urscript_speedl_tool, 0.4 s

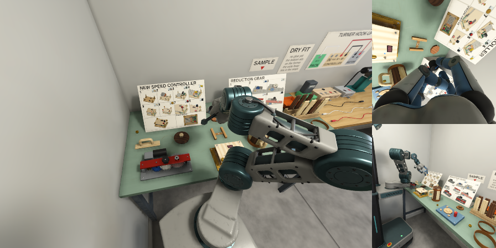R 155 443 497, 3 78 62, 21 -61 76, 0, tips 0 29 121, 20 0 160, 0 30 158, -19 0 160. Base. Camera 700, 0 71 70, 100 0 0

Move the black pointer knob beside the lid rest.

speedl(in_tool([-0.077, 0.052, 0.119, 0.16, -0.39, -0.02]), a=5)
rq_move(254)
set_thumb([0.000, 0.000, 0.000])
set_index([0.000, 0.000, 0.000])
set_middle([0.000, 0.000, 0.000])
set_ring([0.000, 0.000, 0.000])
set_base([0.000, 0.000, 0.000])
